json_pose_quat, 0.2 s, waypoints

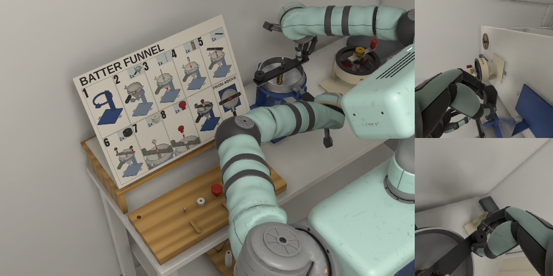R 598 -347 219, 0 0 -100, 29 -96 0, 25, tips 11 21 104, 20 58 105, 5 59 105. L 445 -269 186, 71 0 -71, 0 100 0, 18, tips 12 -23 104, 18 -54 105, 4 -55 105. Base. Camera -239 542 1230, 55 -37 -75, -57 -82 -1
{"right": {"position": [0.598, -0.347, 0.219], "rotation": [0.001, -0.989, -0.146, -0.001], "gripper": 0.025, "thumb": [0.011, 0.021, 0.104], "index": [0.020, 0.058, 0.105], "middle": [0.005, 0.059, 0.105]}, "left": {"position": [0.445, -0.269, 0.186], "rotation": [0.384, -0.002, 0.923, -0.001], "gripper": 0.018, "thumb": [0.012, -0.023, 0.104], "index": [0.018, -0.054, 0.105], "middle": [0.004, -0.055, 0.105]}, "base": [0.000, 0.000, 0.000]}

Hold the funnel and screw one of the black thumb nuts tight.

{"right": {"position": [0.598, -0.346, 0.219], "rotation": [0.001, -0.827, -0.563, -0.001], "gripper": 0.029, "thumb": [0.011, 0.018, 0.104], "index": [0.020, 0.061, 0.105]}, "left": {"rotation": [0.381, -0.002, 0.924, -0.001], "gripper": 0.004, "thumb": [0.013, -0.048, 0.096], "index": [0.017, -0.037, 0.099], "middle": [0.004, -0.046, 0.101]}, "base": [0.000, 0.000, -0.001]}
